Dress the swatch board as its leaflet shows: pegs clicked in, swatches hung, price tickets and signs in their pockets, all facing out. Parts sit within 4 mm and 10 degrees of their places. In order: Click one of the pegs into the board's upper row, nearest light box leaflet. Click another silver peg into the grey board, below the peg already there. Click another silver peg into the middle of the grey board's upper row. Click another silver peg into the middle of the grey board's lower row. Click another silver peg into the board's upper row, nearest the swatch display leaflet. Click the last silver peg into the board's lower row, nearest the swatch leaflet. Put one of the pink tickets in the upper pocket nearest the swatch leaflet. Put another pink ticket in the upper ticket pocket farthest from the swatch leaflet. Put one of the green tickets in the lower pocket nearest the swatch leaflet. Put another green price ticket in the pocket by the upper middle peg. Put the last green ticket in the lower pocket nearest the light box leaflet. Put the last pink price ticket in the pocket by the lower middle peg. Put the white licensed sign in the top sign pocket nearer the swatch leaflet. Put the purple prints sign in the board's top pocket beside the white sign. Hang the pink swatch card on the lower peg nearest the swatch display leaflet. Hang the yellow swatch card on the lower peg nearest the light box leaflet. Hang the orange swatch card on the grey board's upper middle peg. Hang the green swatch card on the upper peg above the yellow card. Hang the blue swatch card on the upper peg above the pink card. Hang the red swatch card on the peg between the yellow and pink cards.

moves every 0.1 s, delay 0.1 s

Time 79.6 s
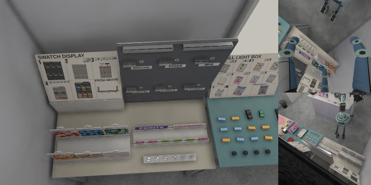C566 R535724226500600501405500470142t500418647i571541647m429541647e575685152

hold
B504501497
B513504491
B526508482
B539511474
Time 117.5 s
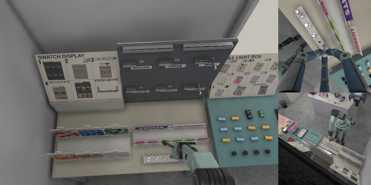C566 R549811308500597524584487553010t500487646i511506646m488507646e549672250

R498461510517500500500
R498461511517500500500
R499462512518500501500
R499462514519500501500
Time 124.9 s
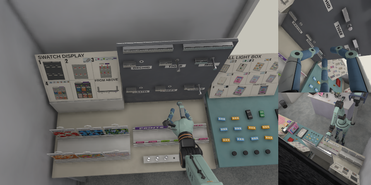C566 R543754339495543590586457526036t500474647i523513647m478513647e548660227

R496539471480499499500
R496539474481500500500
R497540475480500499500
R497539477480499499500
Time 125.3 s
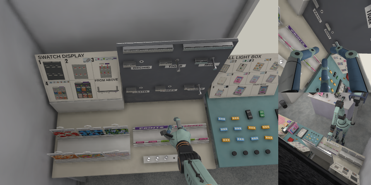C566 R541772327495567574586465538036t500474647i523513647m478513647e548661229

R496539478481499499500
R496540479480500499500
R497539481480500499500
R497540482481499499500
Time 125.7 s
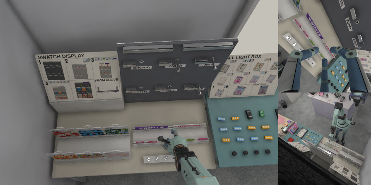C566 R540790316496586551585477547036t500474647i523513647m478513647e546665238

R497540483481500498500
R497541484480500498500
R497543486481500498500
R497544489482500499500
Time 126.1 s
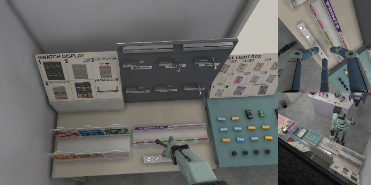C566 R538809308498597524584489553036t500474647i523513647m478513647e544674253

R498545491484500499500
R499545494487500498500
R500538496492500499500
R500528498496500500500
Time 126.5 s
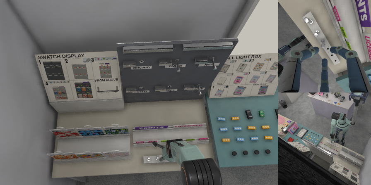C566 R538829304500600501584499554036t500474647i523513647m478513647e542689268

R500521499
R500517500
R500509501
hold
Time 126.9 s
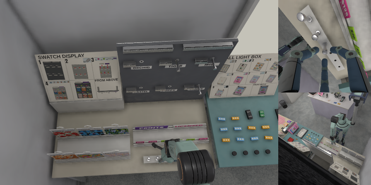C566 R538838304500600499584500554036t500474647i523513647m478513647e542695273

hold
hold
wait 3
R498501500t500512500i489494500m511494500
R497502501501499500500
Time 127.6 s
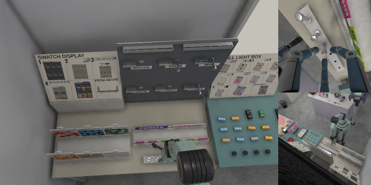C566 R537838304500600499584500554033t500476647i521512647m479512647e541695273

Rt500512500i489494500m510494500
Rt500508497i490494495m510494495
Rt500502499i498499499m502498499
Rt500505497i494496496m507496496
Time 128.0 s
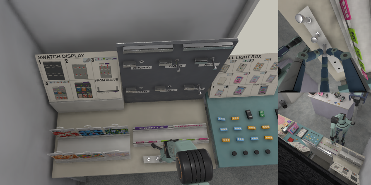C566 R537839304500600500584500555012t500486646i512507646m488507646e541695273

Rt500508496i490494494m511494494
Rt500514493i483490490m518490489
Rt500516492i480489488m520488487
Rt500516491i479489487m521488486
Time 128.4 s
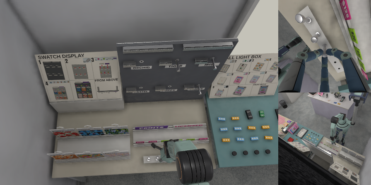C566 R537839304500600500584500555010t500487646i511506646m489507646e541695273

R500499500i480489487
R499493500t500515492i481489488m520489487
R499485500t500514493m519489488
R500476500503500501500i482490489
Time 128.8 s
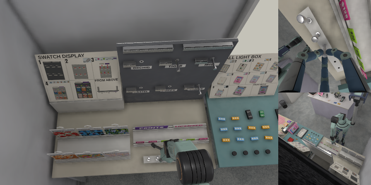C566 R537835304500600501584500555010t500488646i511506646m489507646e541692271

R500469501507500501500
R501469504511500501500
R502471507515500502500t500513493i483491490m518490489
R503476509518500502500
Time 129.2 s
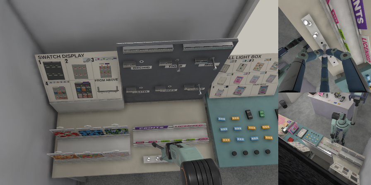C566 R537822307498598517584493554010t500488646i511506646m489507646e543681261

R503479512518501502500i484491490m517490489
R503481515518501502500m517490490
R504483518518500502500t500512494
R505485521519500501500
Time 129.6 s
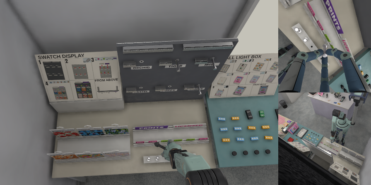C566 R539813314495590543585481550010t500488646i511506646m488507646e545676255

R505487523519501501500
R505490523518501501500
R505490525519501501500i485492491m516490490
R506491526519501501500
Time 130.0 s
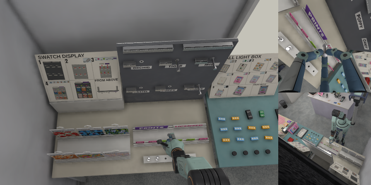C566 R541807325495574567586469541010t500488646i511506646m488507646e546678257

R506493527519501500500
R505494527519501500500
R504495527519500500500
R503496527520500500500m516491491
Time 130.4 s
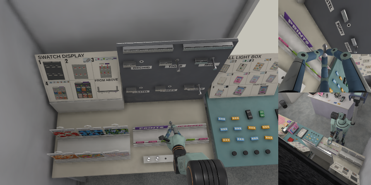C566 R543803338495553585586459530010t500488646i511506646m488507646e547686266

R502497526519500500500
R502498526519500500500i485492492
R501499525519500500500t500511494
R501500526520500500500
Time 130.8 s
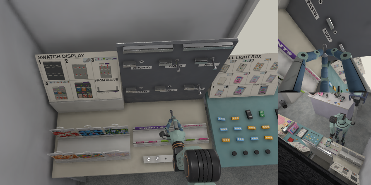C566 R544802349495527596586452518010t500488646i511507646m488507646e547699276

R501500527519500501500
R500500528516500501500i486493492m515492491
R499501528514500500500
R499501524508500500500t500510495i487493492
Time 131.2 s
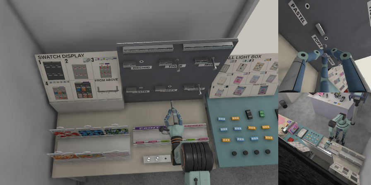C566 R544801362495502600586450505010t500488646i511507646m488507646e547714284

R499501518
R500499510
hold
R500500500
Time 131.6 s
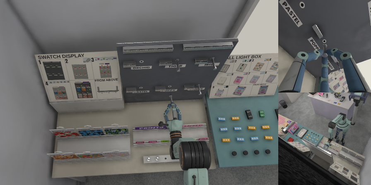C566 R544801367495500600586450504010t500488646i511507646m488507646e547716285

hold
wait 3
R499502506501501500500
R499503513
R498502518
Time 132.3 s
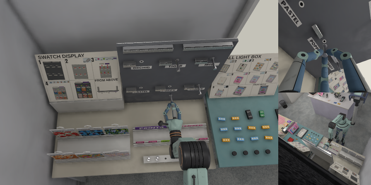C566 R544802369496499600587450503010t500488646i511507646m488507646e547718285

R499500520501500500500
R499500517
R499500513
R499500510
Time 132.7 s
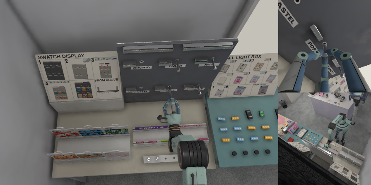C566 R543802377496498600586450503010t500488646i511507646m488507646e547721286

R499500508
R500500507
R500499508
R499499510t500511495i486492492m516491491
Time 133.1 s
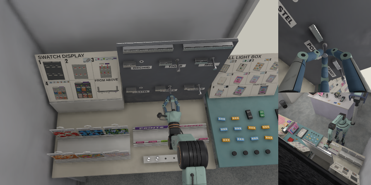C566 R543801379496498600586450503010t500488646i511507646m489507646e547722286

R499500512t500512494i484491491m517490489
R499500514t500514493i481489488m519488488
R499501510
R500500503t500511494i485492491m515490490
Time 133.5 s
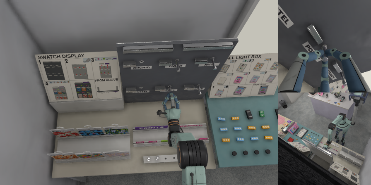C566 R543802383496498600586450503004t500490645i509504644m491506645e547723287

Rt500510495i487493492m514491491
R500500500t500509495i487494493m514491492
R500500497m513491492
R500500495i488494493m513492492
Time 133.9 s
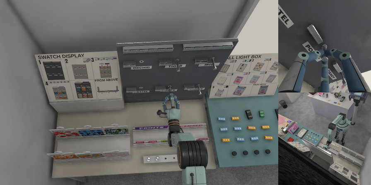C566 R543801382496498600586450503005t500490645i509504645m491506645e547722287

R500500494t500508495m512492492
R500500496t500508496i489495494m512493493
Rt500507496i490495494m511493493
Rt500508496
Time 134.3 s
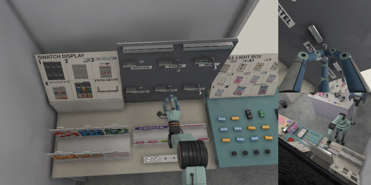C566 R543801381496498600586450503005t500489645i509504645m491506645e546722286

hold
hold
R500500498
R500500497
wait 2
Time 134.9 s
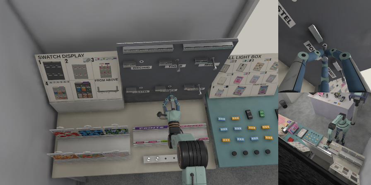C566 R543801380496498600586450503005t500489645i509504645m491506645e547721286

hold
R502500502501501500500t500514492i482491488m519488487
R503500504502501500500t500522485i473486477m528483476
Rt500523485i472486477
hold
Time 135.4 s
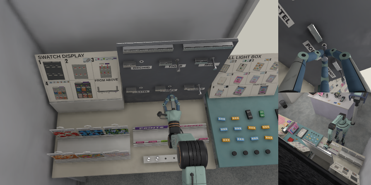C566 R544801381497497600587450501004t500490644i509503644m492506645e547723287

Rm528483476
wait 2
R499499502
R499499504500501500500
R499500505
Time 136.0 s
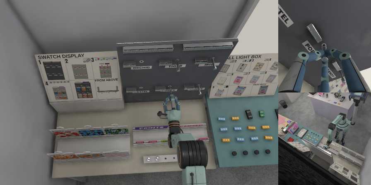C566 R544801382497496600587450501003t500491644i508504644m492506645e546723287

R499500506
R499500507
R500500507
R500499508
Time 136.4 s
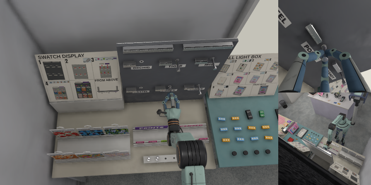C566 R543801384498497600587450500003t500491644i508504644m492506645e546724287

R499499509
R499500510t500521486m528482475
R499500510
hold
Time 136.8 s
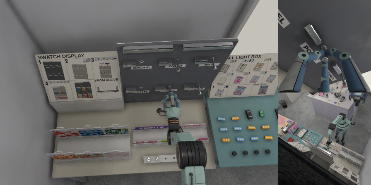C566 R543801386498497600587450500003t500491644i509504644m492506644e546725287

hold
R500499504500500500500
R500499502
R500500499
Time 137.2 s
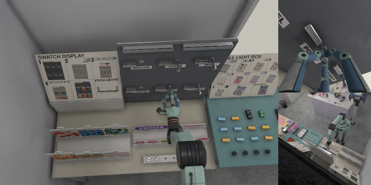C566 R543801386498497600587450501003t500491644i508503644m492506644e546724287

R500500498
R500500498
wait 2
Rt500511494i485493491m515490490
R500500499t500500499i499500500m501500500
Rt500498500i502501500m498501500
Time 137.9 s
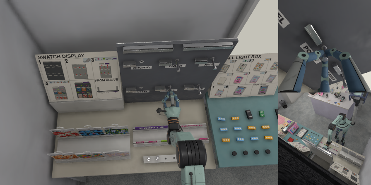C566 R543801386498497600587450500004t500490645i509504644m491506645e546724287

Rt500496500i503502500m497502500
Rt500493500i507504500m493504500
Rt500490501i508506501m491504500
Rt500493501m493503501
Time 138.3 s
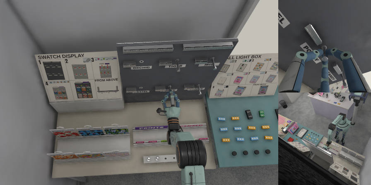C566 R543801385498497600587450500015t500484645i513506645m487509645e546724287

Rt500496501
Rt500499501i502502501
hold
R500500499t500495501i504502501m496502501
R501499493
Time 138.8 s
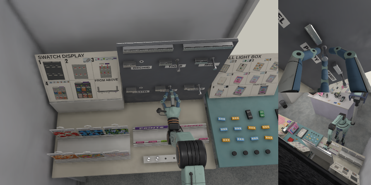C566 R543801385498497600587450500028t500478646i519511646m481511646e546724287

R501499484t500496500i503502500
R501499475499500500500m498501500
R501500468496500500500
R501500464490500500500
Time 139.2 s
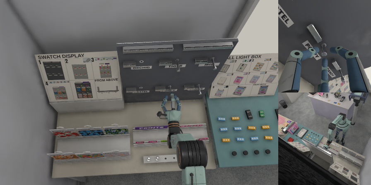C566 R544801377498499600587450501036t500474646i522513646m478513647e546719285

R500499464485500501500
R499499466482499501500
R497499469481499502500
R496500470481500502500
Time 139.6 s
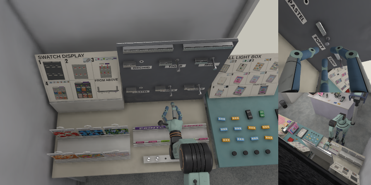C566 R543802361496521598587453513036t500474646i522513646m477513647e546702278

R495500469480500502500
R494501468480499502500
R493501467481499501500
R491501466480499501500
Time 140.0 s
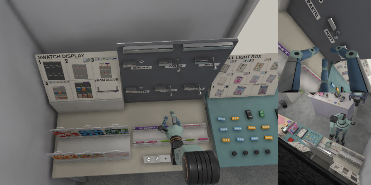C566 R541803347495547588588461526036t500474646i522513646m477513647e545688268

R490502466480499501500
R489503467480498501500
R488505468480498501500
R488506468480498500500
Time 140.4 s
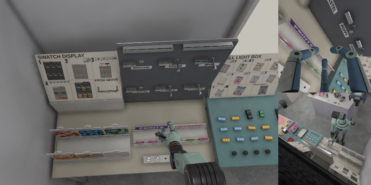C566 R536805332492571570588471538036t500474646i522513646m477513647e544678257

R487507468480498499500
R487509470480498498500
R488512473480498498500
R488515475480498498500
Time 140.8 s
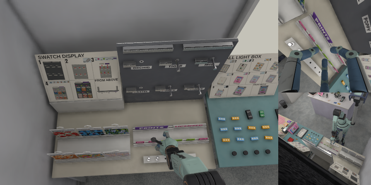C566 R531809318492588547586482548036t500474646i522513646m477513647e541675253

R489518477481498498500
R490521481481499497500
R491525485481499496500
R493530489483499496500
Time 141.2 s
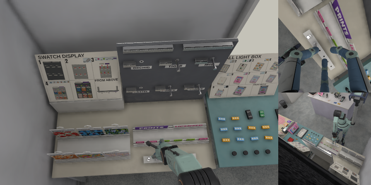C566 R526818307495598520585493553036t500474646i522513646m477513647e537680259

R496534493485500496500
R498533496489500497500
R499527499495500499500
R500522499
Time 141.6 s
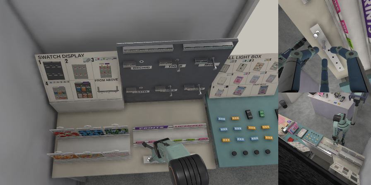C566 R525832304500600500584500554036t500474646i522513646m477513647e534692269

R500516500
R500509500
hold
hold
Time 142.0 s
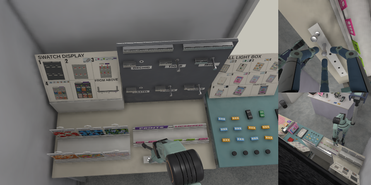C566 R525838304500600500584500554036t500474646i522513646m477513647e533695272

hold
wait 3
R499501499t500512500i490494500m510494500
R499502499
Rt500512500i490494500m511494500
